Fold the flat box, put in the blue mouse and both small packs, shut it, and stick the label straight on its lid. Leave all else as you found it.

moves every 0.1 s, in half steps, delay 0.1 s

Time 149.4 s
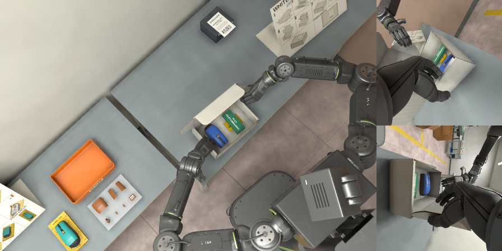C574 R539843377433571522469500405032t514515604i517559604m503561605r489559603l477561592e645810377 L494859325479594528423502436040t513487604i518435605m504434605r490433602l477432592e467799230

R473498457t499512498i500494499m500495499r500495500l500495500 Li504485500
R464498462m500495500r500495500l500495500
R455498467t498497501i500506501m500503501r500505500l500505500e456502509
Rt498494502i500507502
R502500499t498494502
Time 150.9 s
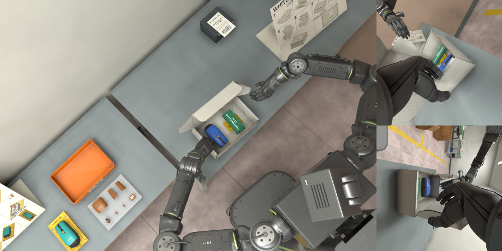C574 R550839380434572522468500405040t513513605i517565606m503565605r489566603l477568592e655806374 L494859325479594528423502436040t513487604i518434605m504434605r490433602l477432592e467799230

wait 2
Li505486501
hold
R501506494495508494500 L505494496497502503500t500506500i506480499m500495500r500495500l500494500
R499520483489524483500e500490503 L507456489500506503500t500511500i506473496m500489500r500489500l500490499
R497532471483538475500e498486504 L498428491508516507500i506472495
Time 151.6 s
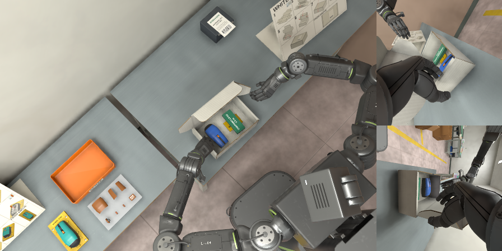C574 R550840380436573523466499406040t513513605i517565606m503565605r489566603l477568592e655806374 L494858324479594528423502437048t513489604i520425606m504432605r490431602l477428592e467799230

R500536464480546472500 L477418500520532509500i498499500
R500536459479548471500 L458432511528544513500i495512502
R499538460478550469500 L442448521533550512500i495514503
R494546467479548471500 L437456527534550514500
R490560478480544472500 L436458529536552512500i499503500
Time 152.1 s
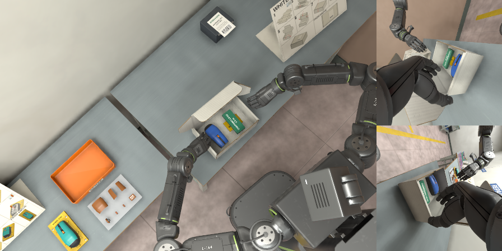C574 R551848373462588528436498423040t513513605i517565606m503565605r489566603l477568592e654804375 L487844327482586548409504459063t513498604i518421605m504423605r490423602l477422591e467796225

R490560485485534478500 L440460530536552512500
R497548493 L442466536536550512500
R499532496496508495500 L453490550530540512500e496518562
R503524497 L475530568519526508500
R502518499 L500548564t500494500i500507500m500506500r500505500l500509501
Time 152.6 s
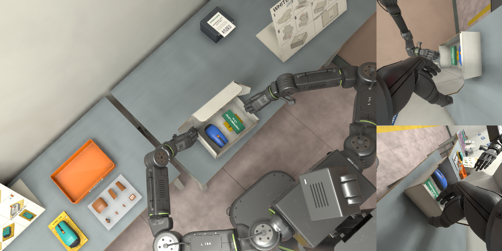C574 R549859370478594526423500436040t513513605i517565605m503565605r489566603l477568592e649808376 L475838337498570571400502496062t513498604i518423605m504423605r490423602l477422591e467801235

L520540541t500488500i500512500m500511500r500510500l500514501
L530520509t500488500i500513500m500512500r500511500l500514501
Ri502502501 L536506487501496502500t500489500i500512500m500512500r500512500l500505500
L540502476501494502500t500502500i500505500m500505500r500505500l500504500
L546500474500490500500i500504500m500505500r500505500
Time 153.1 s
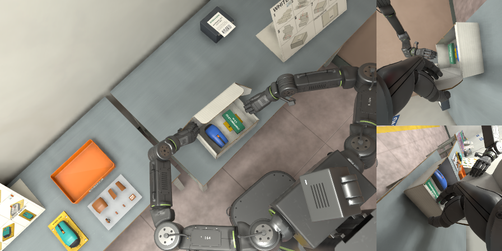C574 R549859370477594526423499436040t513513605i516565605m503565605r489566603l477568592e649808376 L480843341498569572400501496035t513486605i518439605m504438605r490436603l477437592e467804239

Ri503502501 L552496479497488500500t500495500i500501500m500500499r500506500l500504500
Ri503503501 L556494486494486499500t501481498i500506499m500503499l500503500
R504514502 L556494493492488499500t502471494i500511497m500504498
Ri503504501 L555496502494492499500t502474493i500511497m500505499e498486507
Ri503505501 L553496509t501479493i500510497m500508499r500502500l500502500e498490517
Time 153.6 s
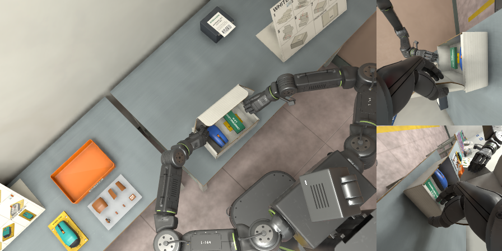C574 R549859370477594526423499436039t513513605i517563605m503565605r489566603l477568592e649808376 L490843337491571570401500487017t514475603i518448603m504442604r490443602l477441592e467802233

Ri503506501 L551498518t499510503i500491503m500498502r500498500l500498500e497490525
Ri503507501 L547498526t498517505
L541498539t498518504i500489503
L525498528t498509501i500497500
L498498501
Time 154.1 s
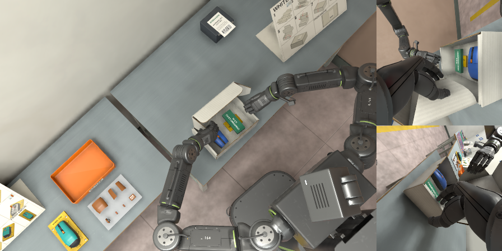C574 R549859370477594526423498436040t513513605i517566605m503565605r489566603l477568592e649808376 L500843343491572569401500486033t513486606i518441606m504441605r490441603l477439592e467800240

R506494498504496499500t500503500i501501501r500498500l500498500 L473500473t498500500
R510460497507488502500t500507499i500497500m500499500 L454502462t498497499
R513434500512478511500t501512498i500493500m500497500 L442502467t498496499
R514424512516466520500t501513497i500492499m500496499 L433500474t499495499
R513436520520456528500t500496500i500499500m500499500 L441500484t500495499
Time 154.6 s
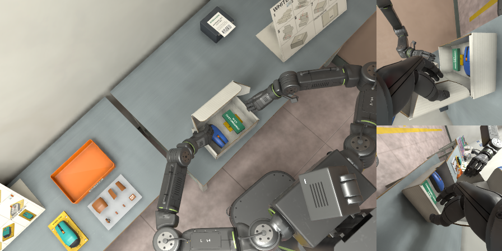C574 R550852371471592527428498431029t513521604i517562605m503563605r489564603l477566592e651806376 L492843338491572569401501486031t511485605i518442605m504441605r490441603l477439592e467801234

R511444527522452531500i500503500 L463500492t501496500
R509450531522450531500t499491502
R509450531522450531500
R497462531520456528500t500500501r500496500l500496500
R473484527515468522500t500506499i500497500m500499500
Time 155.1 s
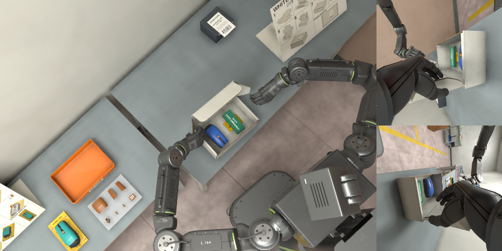C574 R552840377443578525457498410036t513515605i518564605m503563605r489564603l477566592e657804374 L486843336491572569401501486026t512480605i518442605m504441605r490441603l477439592e467802232

R448508524508480514500t500503500i500499500m500498500l500499500e444520519
R432524524t500502499m500499500l500499500
R438524519t500506499i500498500m500498500
R463516509t500499500i500499500m500501500
R486506501t500503500i500498500m500499500
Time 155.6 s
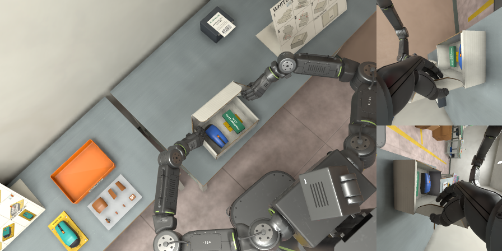C574 R540842382434572521469499405028t513521604i517562605m503561605r489560603l477562592e647808377 L485843337491572569401500486026t512480605i518442605m504441605r490441603l477439592e467802232

Rt500497501m500499500
Rt500502500m500499500
Rt501507499i500496500m500498500
Rt500499500i500499500m500499500
hold
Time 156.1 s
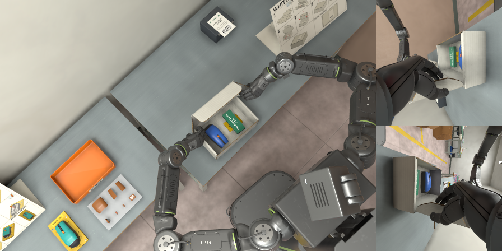C574 R539843382434572522469500405023t513524604i517559605m503560605r489560603l477562592e645808377 L486843336491572569401500486026t512480605i518442605m504441605r490441603l477439592e467802232

R502498496
hold
hold
hold
R502498496t500502500i500498500m500498500r500496500l500498500 L500498497t501497500i500502500m500503500r500504500l500503500
R502498493t500504500i500496500m500496500r500494500l500495500 L499496496t501494500i500504500m500505500r500506500l500505500
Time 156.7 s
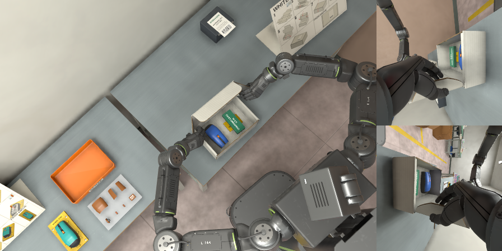C574 R539843382434572522468500405027t513520604i518559605m503560605r489560603l477562592e645808377 L486843336491572569401500486026t512480605i518442605m504441606r490441603l477439592e467802232

R502498493500498500500m500496500r500494500 Lm500506500r500506500
Rt500504500i500496500m500495500r500494500l500495500 Lt500495500i500504500m500506500r500506500l500505500
Rt500503500i500496500m500496500r500494500l500495500 Lt500495500i500504500m500506500r500506500l500505500
Rt500503500i500496500m500495500r500494499l500495500 Lt500495500i500504500m500506500r500506500l500505500
Rt500504500i500496500m500495500r500494499l500495500 Lt500495500i500504500m500506500r500506499l500505500
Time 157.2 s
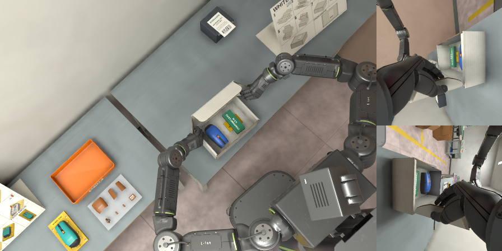C574 R539842381434572521469500405016t513525604i517553605m503553605r489551603l477555592e645808377 L485843336491572569401500486011t513472605i518448605m504450606r490450603l477447592e467801231

Rt500504500i500496500m500495500r500494500l500495500 Lt500495500i500504500m500506500r500506499l500505500
Rt500504500i500496500m500495500r500495500l500495500 Lt500495499i500505500m500505499r500505500l500505500
Rt500504500i500496500m500495500r500496500l500495500 Lt500499499i500505500m500502499r500500499l500505500
Rt500504500i500496500m500495500l500495500 Li500505500r500499499l500504500
Rt500499500i500495500m500496500r500499500l500496500 Li500505500
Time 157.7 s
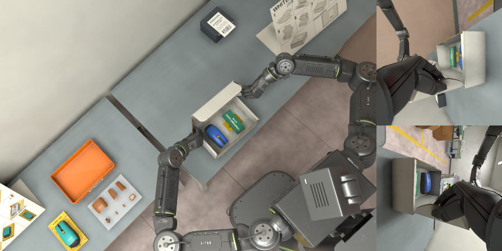C574 R539842381434572521469500405004t513529605i517547605m503545605r489544602l477547592e645808377 L485843336491572569401500486002t513470605i518454605m504455606r489455602l477454592e467801231

Rt500499500i500495500 Lt501491498i500503499m500503499l500504500
Rt500506498i500499499m500499499r501498499l500496500 L500498497t502483494i499506497m500505498r500501500l500501499
Rt501515495i500496497m501498498r501497499 Lt502477491i499508495m500507497l501502499
Rt502521492i499494496m501496497 Lt502479491r500502499l501503499
Rt503521492i499492497m501494497r500496498l501498499 Lm501508496l501502499
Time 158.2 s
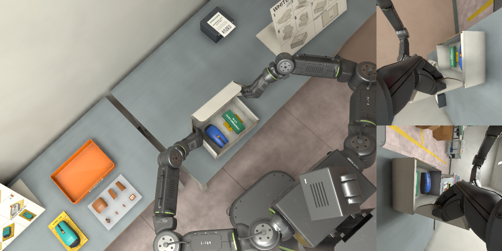C574 R539843381434572521469500405000t512531604i518543604m504543605r490543603l476543592e645808377 L485843336491572569401500487000t513467604i517456605m503456606r489454602l477456592e467801231

R502500496 L503498497l501503499
R497500484r501495498 L520498499l502503499
R493500469i500492496l502497499 L537498501l501502499e498492504
R487500459 L548500505
R482502455t502518492 L549502507
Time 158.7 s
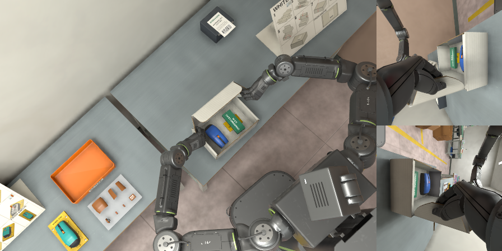C574 R539843378434572521469500405000t513533604i517544605m504543605r490541602l477541592e645808377 L489843336491572569401500486000t513466604i517455605m504456605r489456601l477457591e467801232

R483506457500500503500i500489495r500498499l499500500 L546506506t501482493i499512495m500506497
R487512459501500504500 L544510503503500500500
R497518461503500510500t499516493i499487494l499501500 L539516497508500501500
R505524465506500513500m499498499 L534522491514500502500t498482492i500514494m500503498l500499500
R511532468505498516500t497519492i497488495m499500500 L530530486517502502500
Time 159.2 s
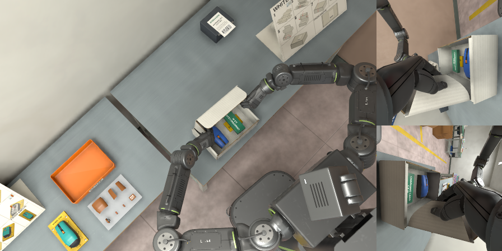C574 R536845370432570523468500405000t516531604i519546605m504540603r490539601l477541591e644810377 L497845337489570571401500485000t516468605i516453605m504460604r489456601l478458591e467801233

R513536472504498517500 L525534483518502501500t497479491i501512496m500501500
R516540475504498517500 L522540482520502502500
R517544479505498519500 L518546481521504501500t498477490i500512495m500499500l499499500
R519546485505496519500i500486494 L512548480520504502500
R521544491505496519500e525524480 L507546479517504502500
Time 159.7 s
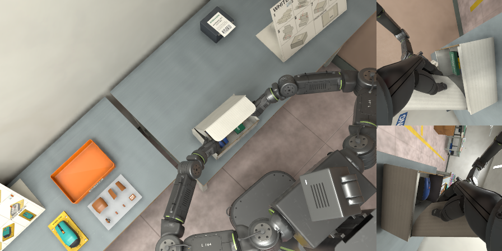C574 R539852365424559526468500405001t512530604i516547605m503541604r490539601l477541591e651814374 L501852333487559580401500485001t513469605i518452606m504459604r489456601l477456591e468806227

R516532495 L503534488511502501500
R509518498502498506500 L502520493t503478491i499515494m500503499
hold
Rt505520492i502486494 L504506502500504500500
L504504502t505478491
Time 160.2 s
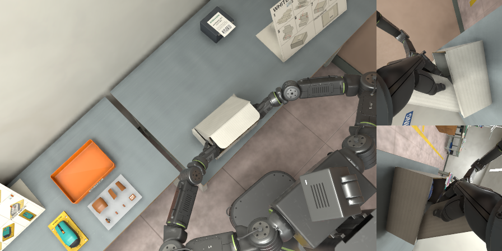C574 R541857365419552528468501405000t510531604i515546605m503542604r490539601l477541591e655816371 L501856331486553584401500484000t510468604i520453606m503458605r489456601l477456591e470810223

hold
hold
Rt501511497i499493498m500499500
Rt499500500i499500500m500501500
Rt500499500i499501500r500501500l500501500 Lt505478490m500502499
Rt500499500i500501500m500502500r500502500l500502500
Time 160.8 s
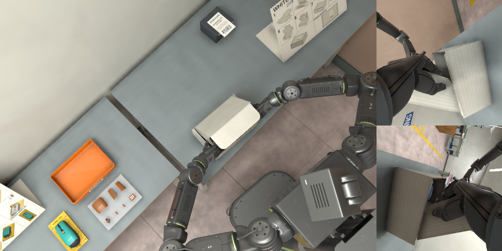C574 R541857365419553527468501405003t511529605i517547606m503542604r490539601l477541591e655817371 L501857331487552584401499485000t511468605i520453606m503458605r489456601l477456591e470811222

Rt500499499i500502499m500503500r500503500l500503500
Rt500498499i500502499m500504500r500504500l500504500 Lt506478491
Rt501492500i500508500m500511501r500514501l499513500
Rt501491500m500511501
Rt501492500r500509501 Lt506478491i496515494
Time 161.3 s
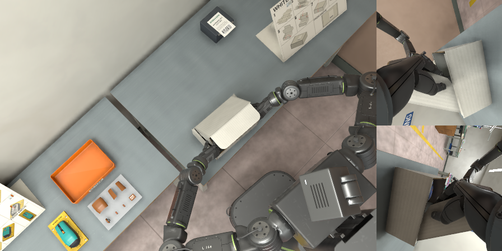C574 R541857365419553527469500405019t512522604i517554605m503552605r490551602l476553592e654817371 L501857331487552584401499485000t512468604i520453606m503458605r489456601l477456591e470811223

Rt501495500m500504500r500506500l501506500
Ri500501500
Rt501500500 Li502512495
Rt500502500
Rt500504500
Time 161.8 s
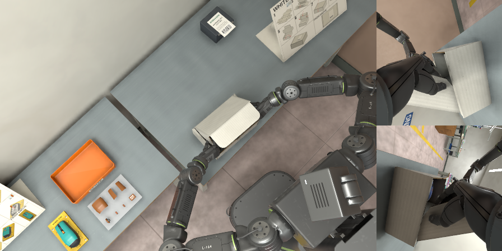C574 R541857365419553526469500405027t513517604i517556605m503556605r490557602l477558591e654817371 L501857331487553584401499485000t513468604i515454605m503458605r489456601l477456591e470811223

hold
Rt499504500
R520494487499500498500
R554484465497502497500t499504500 Lt503479491i500513495
R589474464493508485500
R611470491485518466500
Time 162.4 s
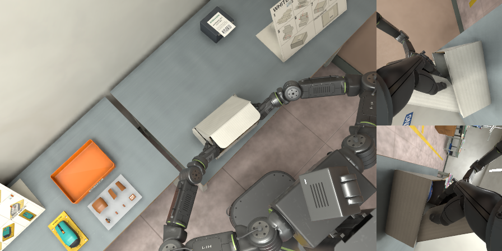C574 R544856363420554527469500405023t512520605i518557605m503556605r490557602l477558591e657815371 L501857331487553584401499485000t513467604i516454605m503458605r489456601l477456591e470811223

R609466520477528452500t500494500i500506500m500506500r500506501l500506500
R593462533467540447500t500487500i500511500m500512500r500511501l500511500
R566454531462548449500t500483500i500516500m501515500r500513501l500516500
R539446523458558451500t500481500i500517500m501517500r500514500l500516498
R515440516458562457500t500482500i500518500m500518500r500517500l500514496
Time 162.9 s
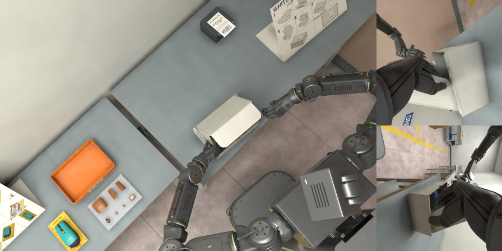C574 R565850365446579529449497414043t512511605i518567606m503567605r490567603l477570592e671800366 L501857331487553584401499485000t513467604i515454605m503457605r489456601l477456591e470811223

R503438510457566463500i500510500m500514500r500515499l500509496
R493438508458568467500i500507499
R488442504456570471500
R480446501456570477500t500498500m500502500r500502500l499503499
R473452498455572482500
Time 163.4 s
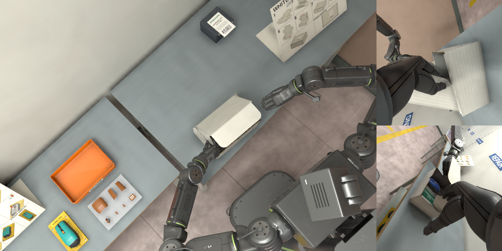C574 R567838367484597517414495449079t512494604i518585605m503585605r490586602l477583588e667798369 L501857331487553584401499485000t512467604i515454605m503457605r489456601l477456591e470811223

R465458495456572489500i500501500e466494522
R457464491458574495500
R449470487459576500500 Lt503480491i501513494m500502499l499500500
R442474485460576501500
R434480481461576496500t500502501i500498501r500497500l500498501
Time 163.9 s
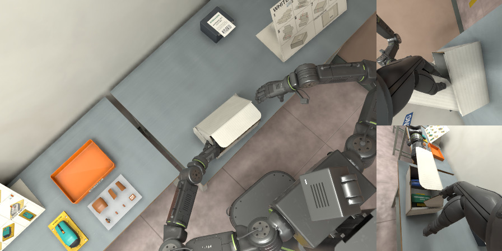C574 R559828365494599488400495509081t512492604i518587605m503587605r490587602l476586587e657797375 L501857331487553584401499485000t512467604i515455605m503457605r489456601l476456591e470811223

R426488478460572486500t500508502i500496501m500499500
R416498475459568474500t500503500i500498500m500498500r500498500l500501500e375498539
R409504473458564464500t500504501m500499500r500499500l500499501e359468536
R413520472466556471500t500508501i500499500m500498500r500497500l501497502e376454525
R427544469483546488500t500502500i500502499m500496500r500495500l501497501e410466513
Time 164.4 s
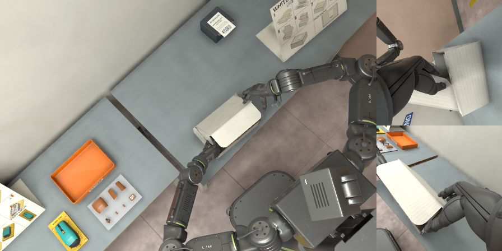C574 R543827360496593464416516551074t512497605i517581607m503585605r490585602l476585587e638797381 L501857331487553584401499485000t512467604i516455605m503457605r489456601l476456591e470811223

R452552472497532503500t500500499m500495500r500496500l500497501e450490504
R477538480503518507500i500504498m500496500 Lt502480492l501501500
Rt500499499i500504498
Ri500504498
Rm500499500
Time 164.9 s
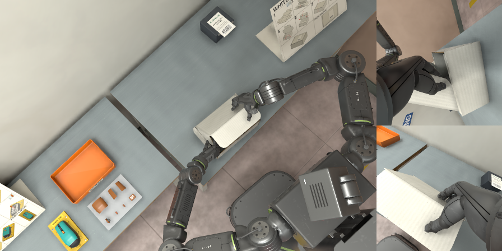C574 R533834355490591459430523568069t512498605i517579607m504580605r490580602l477578591e626793382 L501857331487553584401499486000t512467604i516455605m503457605r489456601l476456591e470811223

Rt501507501m500498500
Rt501516501i500499500m500495500 Lt501485494i501510496m500501500l500501500
Rt501521500i500496501m500494500 Lt500495498i501503499l500501500
Rt500511500i500501500m500497500r500498500l500501500 Lt500501500i500499500m500499500r500499500l500499500
Rt499500500i500503499m500496500r500495500l500498501 Lt500501500i499499500r500498500
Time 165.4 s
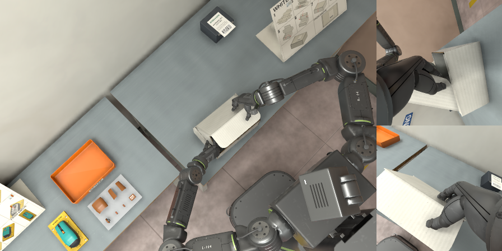C574 R533834355490591459430523568053t513512605i517576608m504578605r490580602l477578591e626794382 L501857331487553584401499486000t512468604i516454605m503457605r489456601l476456591e470811223

Rt499498499i500501498m500495499r500493500l500496501 Lt500501500i499498500m500497500r500497500l500498500
Rm500495500 Lt500502500i499498500m500497500r500497500l500498500
Rt499501499r499500500 Lt500505500i500494500m500492500r500494500l500494500
Rm500495500r500501500l500498500 Lt500510500i501491500m500489500r500491501l500489500
Rr500499500l500497500 Lt500510499i502493500r500492501l500489500
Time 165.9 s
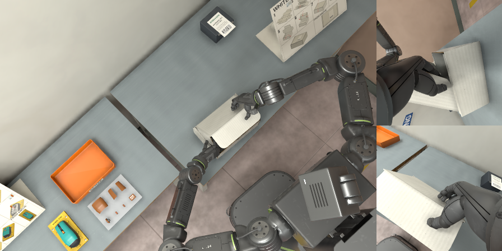C574 R533834355490591459430523568054t513510604i517577606m504575605r490575602l477574592e626794382 L501857331488553584401500486007t512472605i515451605m503453605r489452601l476453591e470811223

Rt499500500r500499500 Lt501505500r500494501
Rt500499500 Lt501500500l501497500
Rm500496500 Lt500498500
Rt500499500i500501500
Lm501500500
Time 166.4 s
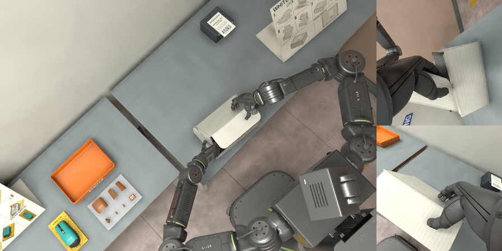C574 R533834355490591459430523568054t513509604i517577606m504574605r489575602l477571592e626794382 L501857331488553584401500486022t513479604i517444605m503444605r489443602l477442591e470811223

hold
hold
L505496493i501500500
L517488461497498500500e502476470
L527478425492496496500e505454439
Rt499499500 L507472400477488493500
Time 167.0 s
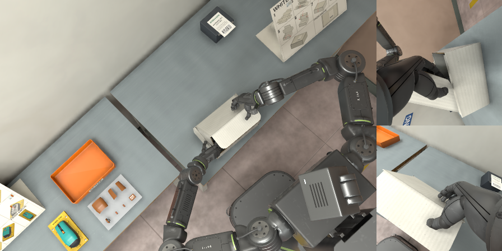C574 R533834355490591459430523568055t513508604i517578606m504574605r489575602l477571592e626793382 L502857330488553584401500486022t512478604i518444605m504444605r489443602l477442591e470810222

Rm499498500 L478472399460482491500
L455474415449474487500
R500502500501500502500l500501500 L449474433445470483500
R503512497512502511500t499498500i500501500m500501500r500501500l500503500 L453476461445466480500
R509524495520504522500t499495500m500505500r500504500l500506499 L461474483447464479500
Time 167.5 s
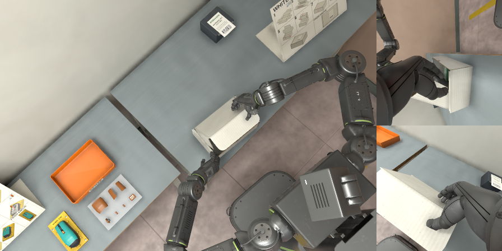C574 R533834355490591459430523568056t513507604i517578606m503572605r489575602l477571592e626793382 L498852310482574565404502472022t512478604i518444605m504444605r489442602l477442591e473798207

R514534492528504532500t500493500i500502500m500507500r500505500l500506499 L467474503450462479500
R514538489530502535500t499497500i500498500m500503500r500501500l500502500 L470472514453460476500
R511536491530500535500l500501500 L471474521453460476500
R509532492528500532500l500501500 L473474521456462477500
R506530495525498531500t497504501 L483482517469474484500
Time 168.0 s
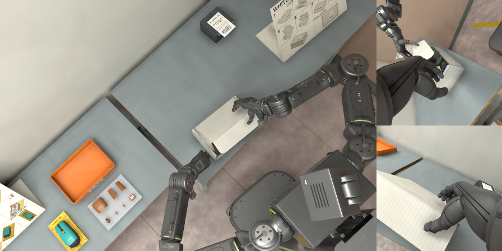C574 R534841354471593476429496571066t515499604i517577606m503577605r489578602l477577591e632800381 L490847308485595528416503446022t512478604i518444605m504444605r489443602l477442591e471796213

R506530495525498531500t497503501m500497500r500497500l500498501 L492490509484486493500
R508538491530496537500t498506501i500501500m500499500r500495500l500496501
R513544487535494541500t498513501i500498500m500498500
R515548483535492544500
R518544481533492541500t499509500e541562467
